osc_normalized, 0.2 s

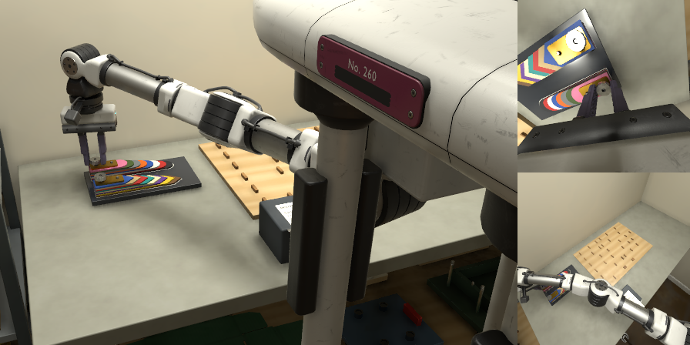R 871 315 58, 0 -1 -100, 26 97 -1, 24. Base. Camera -343 438 620, 82 -35 -45, -39 -92 1

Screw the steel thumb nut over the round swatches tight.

[0.000, 0.003, 0.000, -0.001, -0.007, -0.611, 0.74, 0.000, 0.000, 0.000]
